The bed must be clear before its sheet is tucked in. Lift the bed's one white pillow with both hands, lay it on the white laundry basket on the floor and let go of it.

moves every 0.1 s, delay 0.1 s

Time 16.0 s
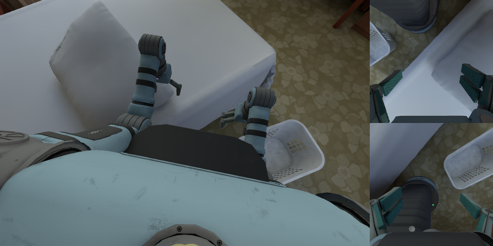C569 R556667313500600500598500480120e545619255 L478650346500600500402500520120e465611290 E511569

hold
R499499501500500501500 L496500501501499501500
R498498504500500502500 L490502503503499503500
R497496508501499505500 L480503506507498506500
R495494512501498508500 L468504509511496510500
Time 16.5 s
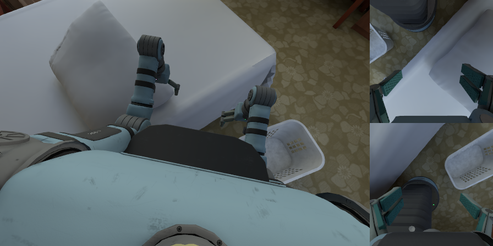C569 R555666315496600500598504481120e546618257 L473651347495600505402494518120e464613288 E511569

R493492515502498510500 L458504511514494514500
R491491517502498511500 L451503512516494517500
R490488519502498512500 L447502511518495519500
R490487519503498513500 L447500509518496519500
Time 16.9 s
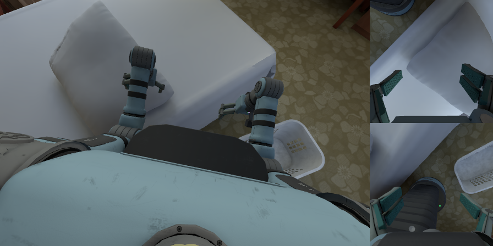C569 R552662323481598502597519484120e552616263 L453652352472592526405470506120e457617281 E511569

R489486519503498513500 L447498508518497520500
R489486518503498513500 L448496505518499521500
R489486517502499512500 L451494502518500521500
R489486517502499512500 L454492500517501521500
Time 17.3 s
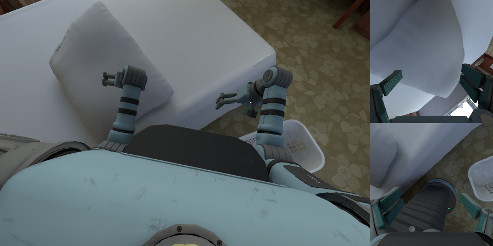C569 R546656331461592504591539488120e557613270 L427651355445568549420441491120e448621270 E511569

R489486517503499512500 L455491498516503521500
R489485516503499512500 L456489496516505521500
R488485516503500512500 L458488494515507521500
R488484516503500513500 L459486492514510522500
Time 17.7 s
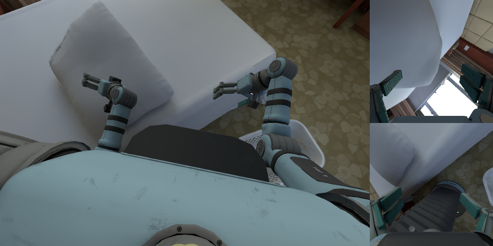C569 R541649339445583507583556490120e561609276 L408646353434536566440422481120e436621258 E511569

R488483515503500512500 L461485491512512521500
R488483516503500512500 L463485490510513520500
R487483515502500513500 L465485489507514520500
R487482515503501513500 L466484489505516520500
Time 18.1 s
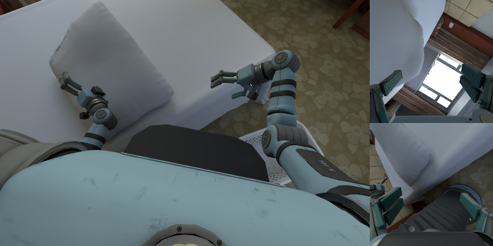C569 R536642345430571509571570493120e563604281 L392639349444507582461410481120e417615247 E511569

R488482515503501512500 L468484489504517519500
R488482515503501512500 L469484489502517518500
R488481515503502513500 L469483489500518518500
R488481514502502513500 L470483489499518517500
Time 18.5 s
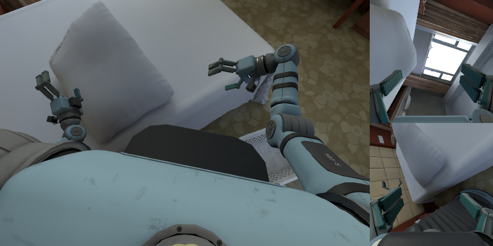C569 R530634352418556512556582494120e565600285 L379632344469494595482402488120e397600243 E511569

R488481514502502512500 L472483490498519516500
R488482513503502511500 L474483491497519514500
R489482513503503511500 L475484491494519513500
R489482512502503511500 L476485492493519512500
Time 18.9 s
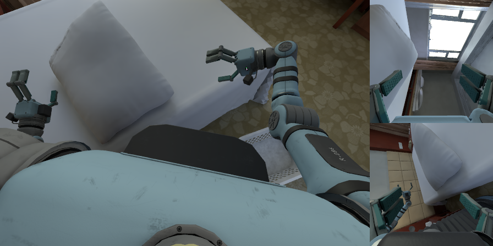C569 R525626358411542516541591495120e565595289 L367625340500499600500400499120e383581247 E511569

R490484511501502510500 L480485493492518510500
R492486510502502509500 L483487494491516508500
R494490507501502506500 L488491496493512506500
R496494505501502504500 L492493498495507504500
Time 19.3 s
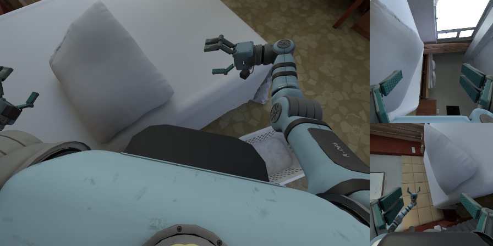C569 R522621361407531519531595496120e564592292 L361621337521512597511401510120e379569254 E511569

R498496502 L496496499498503502500
R500498500 L499498500500501500500
L500499500
hold
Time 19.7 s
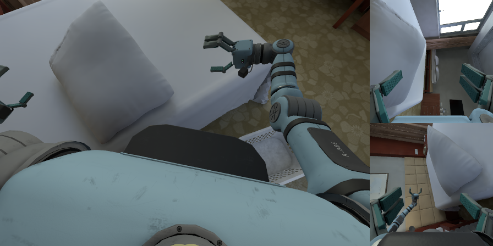C569 R521620362407530520529595496120e564592292 L360620337524514596513402512120e378568255 E511569

hold
R500501500 L500501500
R500504500e501502501 L500504500e500503500
R500508500e501507501 L500508499e499506501
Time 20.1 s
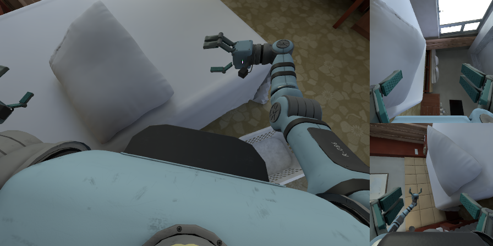C569 R521620362407530520529596496120e564591292 L360620337523514596513402512120e378568255 E511569

R501512500e500512501 L500512500e499511501
R501515500e500516500 L500515500e500515501
R500518500e500518501 L500519500e500519500
R500521500e500518502 L500522500e501524499
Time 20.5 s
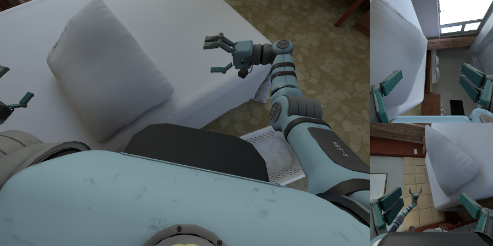C569 R521621362407530520529595496120e564591292 L360620337523514596513402511120e378569255 E511569

R500525500e501516503 L500525500e503529498
R500523500e501517502 L500522500e501525499
R500519501500500500500e500518501 L500519500e500519500
R501518500e500520500 L500518500e499517501
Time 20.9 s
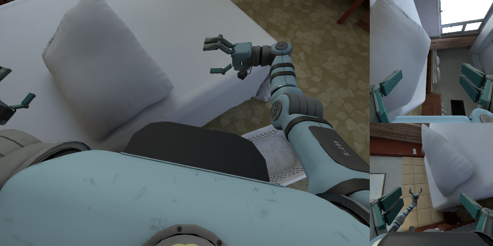C569 R521622362406529520529596496120e564589293 L360622337524514596513401511120e379570254 E511569

R501519500e500521500 L500519500e499518501
R500520500e500521500 L500520500e500519500
R500520500e500520500 L500521500e500521500
R500521500e500520500 L500521500e500522500
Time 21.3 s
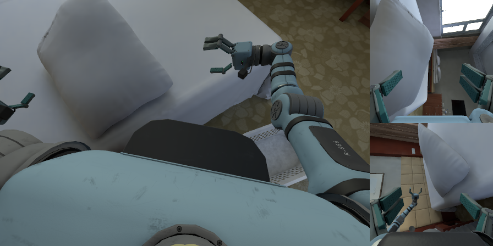C569 R521622362406529520529596496120e564589293 L360622337524514596513402511120e379570254 E511569

R500520500e500521500 L500520500e500519500
R500520500e500521500 L500520500e500520500
R501520500e500521499 L500520499e500519500
R501521500e500521500 L500521499e500521500
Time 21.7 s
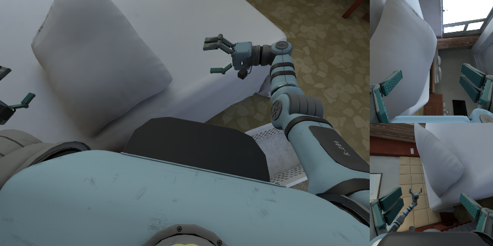C569 R521622362406529520529596496120e564590293 L360622337523514596513401511120e379571254 E511569

R500521500e500520500 L500521500e500522500
R500521500e500521500 L500521500e500521500
R500521500e500521500 L500521500e500521500
R500520500e500522499 L500520500e500520501
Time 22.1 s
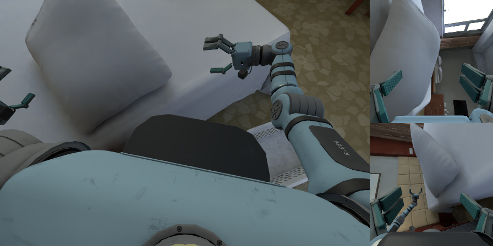C569 R521622362406529520529596496120e564589293 L360622337524514596513401511120e379570254 E511569

R500520500e500521499 L500520500e500520501
R500522500e500521500 L500521500e500521500
R500521500e500521500 L500521500e500521500
R500521500e500522500 L500521500e500521500
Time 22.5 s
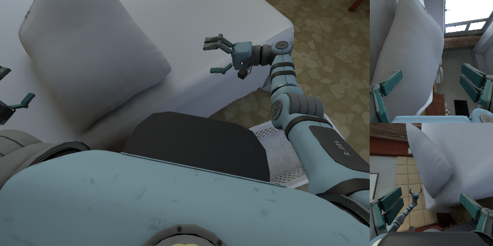C569 R521622362406529520529596496120e564589293 L360622337524514596513401511120e379570254 E511569

R500520500e500522499 L500520500e500520500
R500521500e500521500 L500521500e500521500
R501522499e500522500 L500522499e500522500
R501520500e500521499 L500520500e500520500
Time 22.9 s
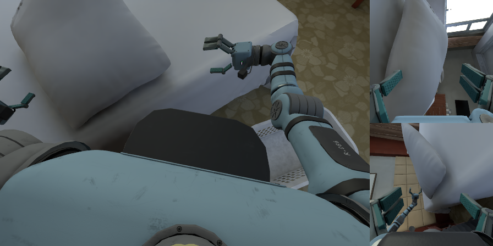C569 R521622362406529520529596496120e564591293 L360621337524514596513401511120e379571254 E511569

R500521500e500521500 L500521500e500520500
R500522500e500521500 L500522500e500522500
R500521500e500521500 L500521500e500521500
R500518500e500522499 L500518500e499517501
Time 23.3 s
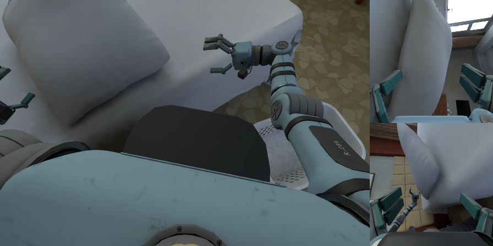C569 R521622362406529520529596496120e564590293 L360621337524514596513401511120e379571254 E511569

R500515500e500523498 L500515500e497510503
R500512500e500519498 L500512500e497507503
R500506500e500510499 L501507500e499505501
R500502499
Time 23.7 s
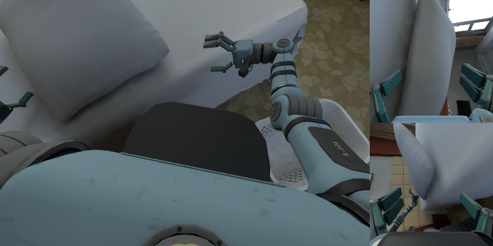C569 R521620362407530520529596496120e564591292 L360620337523514596513402512120e378567255 E511569

hold
hold
L500500500
hold
hold
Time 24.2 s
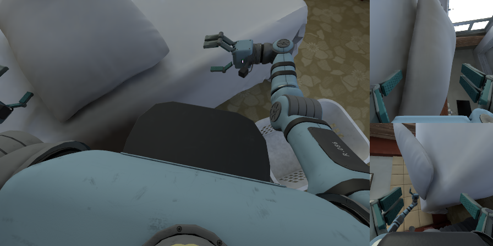C569 R521620362406529520529596496120e564591292 L360620337524514596513401511120e378568255 E511569

L504501503499501501500
L509503506498502501500
L516505511497503501500
L522506516496505501500
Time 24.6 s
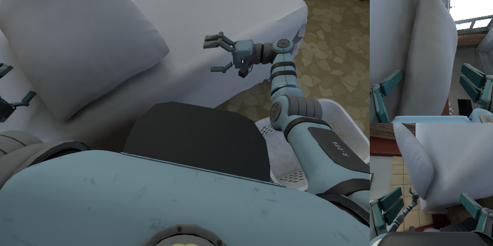C569 R521620362406529520529596496120e564591292 L364621340526517595515402513120e378567257 E511569

L524506518495505502500
L523505518496503502500
L521505516497501502500
L519504515498500502500
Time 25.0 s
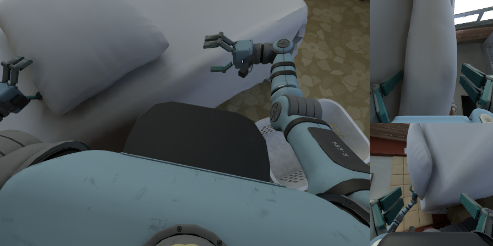C569 R521620362406529520529596496120e564591292 L375624349529523593518403518120e378566260 E511569

L516503513498500502500
L515502512498500502500
L512502508
L508501505499500501490
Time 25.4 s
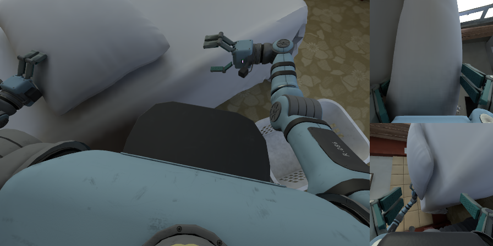C569 R521620362406529520529596496120e564591292 L381625354528525592520404520120e378567261 E511569

L505500503499501501490
L502500503499501500490
L501500503500500500490
L501500503500499500490
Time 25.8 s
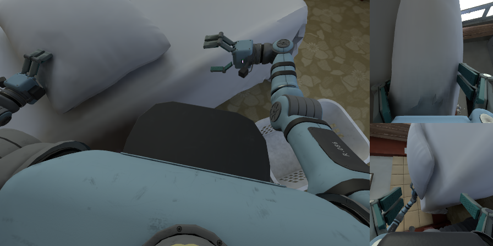C569 R521620362406529520529596496120e564591292 L382624355529526592521404520104e378567261 E511569

L501500503500500500490
L501500503500500500490
L501500502500500500490
L501501502500500500490
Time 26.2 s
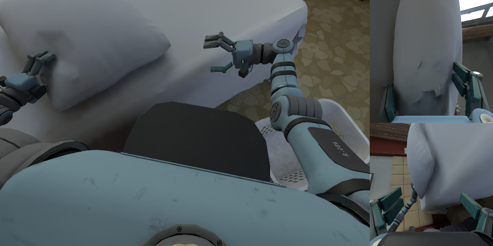C569 R521620362406529520529596496120e564591292 L382624355529526592521404520087e379568261 E511569

L501501501500500501490
L501500501500500501490
L500500501500499500490
L500501501499499500490
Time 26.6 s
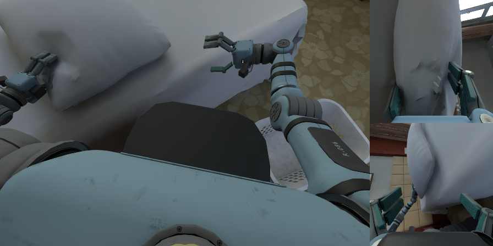C569 R521620362406529520529596496120e564591293 L382624355529526592521404520068e379568261 E511569

L501501501499500500490
L501500502500500500490
L500500502500500501490
L500500501500500501490
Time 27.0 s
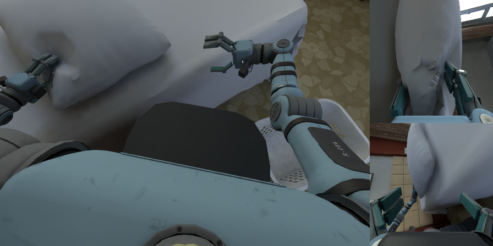C569 R521620362406529520529596496120e564591293 L382624355529526592521404520052e379568261 E511569

L501500501500500500490
L501501501500500500490
L500501501500500501490
L500500501500500500490
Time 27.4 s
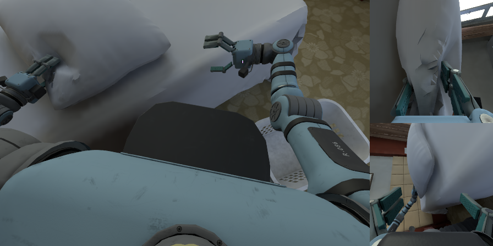C569 R521620362406529520529596496120e564591293 L382625355529526592521404520039e379568261 E511569

L501500502500500500490
L501500502500499500490
L504500501501499500490
L509499501503499499490
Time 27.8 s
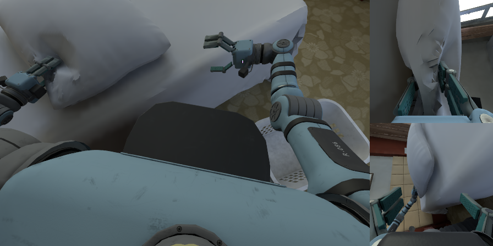C569 R521620362406529520529596496120e564591293 L383624355529525592521404520028e379568261 E511569

L518497500505497498490
R501501501 L527496499507494496490
L536495498508493495490
R501501500500501500500 L544494495507492494490
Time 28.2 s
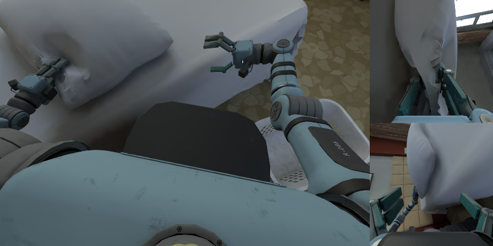C569 R521620362406529520529596496120e564591293 L396623355520513597513401511022e380573256 E511569

L547495492504492493490
L548497489501492493490
R500501500 L546499488497495494490
L546500487494498494500
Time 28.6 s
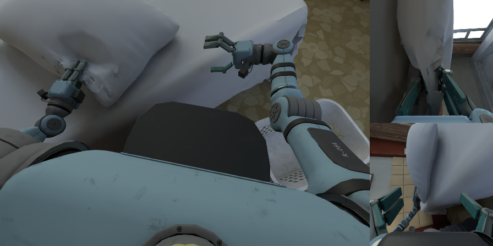C569 R521620362407529521529596496120e564592292 L414622350509512599502401512020e386586246 E511569

R501501500 L548499487494501494500
R501500500500501500500 L548498488494504494500
R501500500 L548497487494507494500
L546498486494509494500
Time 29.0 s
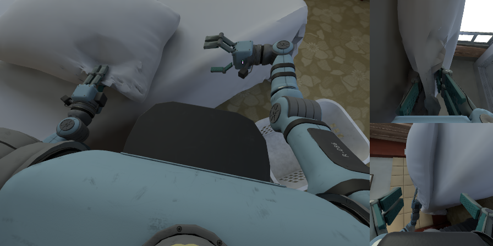C569 R522621362407529521529596496120e564592292 L436622344513521597492403522020e397598238 E511569

L545502483493511493500
R501500500 L544505481493512492500
R501501500 L544505479494512492500
L544502479495513491500
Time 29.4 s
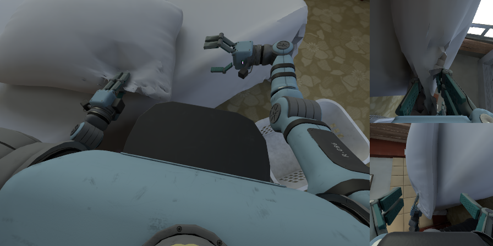C569 R522621362407529521529596496120e564592292 L453623337525525594486405529020e412607229 E511569

L539497481496513490500
R501500500500501500500 L533493485498512491500
L525494489500509493500
R500500500 L516496493501507495500
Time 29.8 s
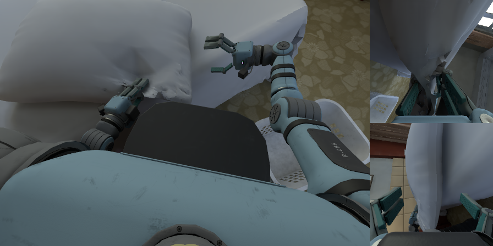C569 R522621362407529522529596496120e564593291 L467620331538523590479408533020e424611223 E511569

L508498496500505497500
hold
L501500499
hold
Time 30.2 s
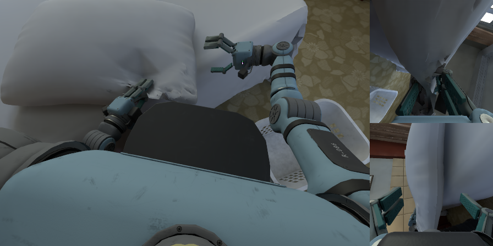C569 R522621362407529522529596496120e564593291 L470619330542521588478408533020e424611223 E511569

hold
R495500500 L500501498499502499540
R488501500499499501500 L499501497499502499540
R478502500499498501500 L499501497500501500540
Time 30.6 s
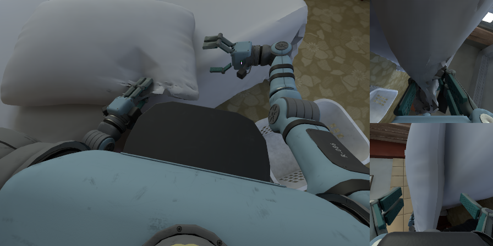C569 R519622362407529521529596495120e563592292 L469619329543521588477408533043e423610223 E511569

R470502500499498501500 L499501497500501500540
R467502499499498501500 L499501497499501500540
R468502499498499501500 L498501498499500500540
R471502500498500502500 L498500498500500500525
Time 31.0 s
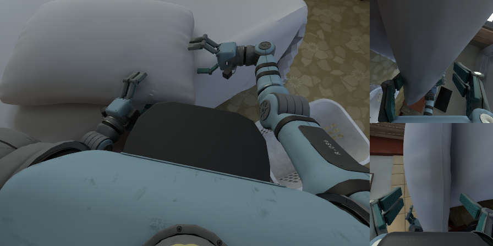C569 R504623362405527518526596494120e556591294 L469619328543522588478408534120e421609222 E511569

R473502500 L499500497
R476501500499501502500 L497503496499498500500
R478501500498502502500 L494505495499496501500
R478501500498502502500 L487506497500493503500
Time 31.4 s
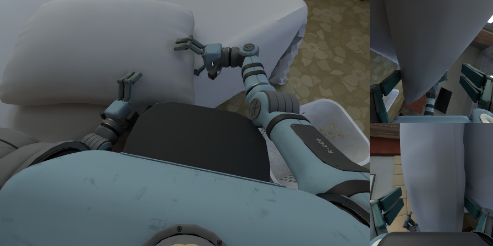C569 R493623362405525518523597491120e550590294 L466621327539523589477408533120e421608220 E511569

R479502500499502502500 L480507501501489505500
R484501500 L474505507502486508500
R491500500499501500460 L469501510503484511500
R494500500499500500460 L465499509503483512500
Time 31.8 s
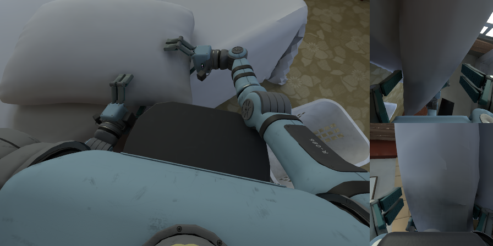C569 R487624362405524520522597489120e546590294 L456622329521524595482405527120e422607218 E511569

R496501500500500501460 L466499505502483510500
R497500501501500501460 L473499503502486507500
R497499501500500500490 L482498501502490505500
R497500500500500500490 L491499500501494503500
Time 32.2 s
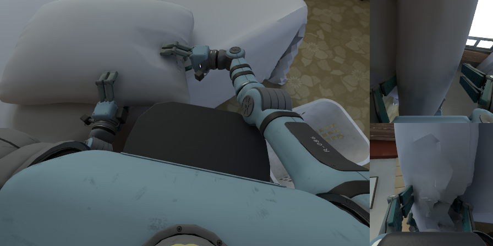C569 R486624362405523519521597490079e546587296 L445622331502522597488403522120e422607219 E511569

R497500500500500500490
R497500500500500500490
R498500500500500500490
R499500500500500500490
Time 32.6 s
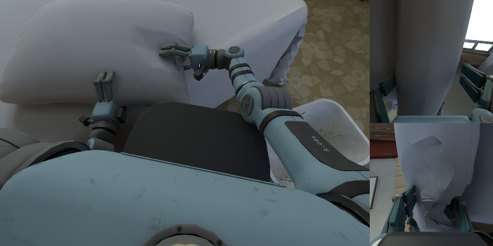C569 R485624362405523519521597490078e545587296 L444622331499522598489403522120e423608218 E511569

R499500500500500500490
R499500500500500500490
R499501500500500500490
R499501500500500500490
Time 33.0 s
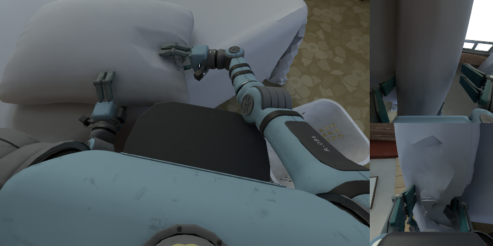C569 R486624362405523519521597490061e546586296 L444622331499522598489403522120e424608218 E511569

R498500500499500500490
R498500500499500500490
R499500500500500500490
R499500500500500500490
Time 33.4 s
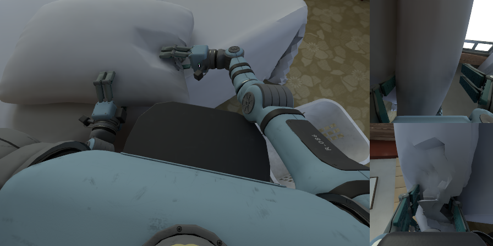C569 R486624362405523519521597490054e546586297 L444622331499522598489403522120e424608218 E511569

R498500499500500500490
R498500500500500500490
R499501500500500500490
R499501500500500500490
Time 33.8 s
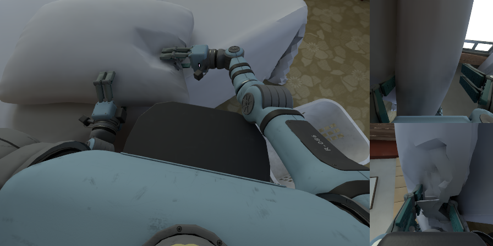C569 R486624362405523519521597490037e546586297 L444622331499522598489403522120e424608218 E511569

R499500500500500500490
R498500499500500500490
R499500500500501499490 L499500500500499500500
R504500503500501499490 L495501499500498501500
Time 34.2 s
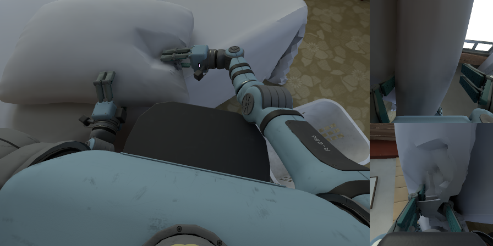C569 R486624362405524520522597490025e545588295 L444622331498522598489403522120e424608218 E511569

R511500506500502498490 L489501497500496502500
R522499512501503496490 L480501494500492503500
R532497518502505494490 L471501490500488504500
R540496522502507492490 L463501486500485505500
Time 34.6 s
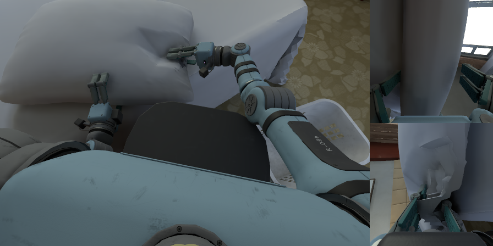C569 R497623368408530525528595490020e550587296 L434622327485522596491403521120e421605217 E511569

R545496525502509491490 L459501481499483505500
R547495526502510491490 L458501476499482505500
R546495525502510492490 L458502473499482505500
R542495523502510493490 L462503473499483504500
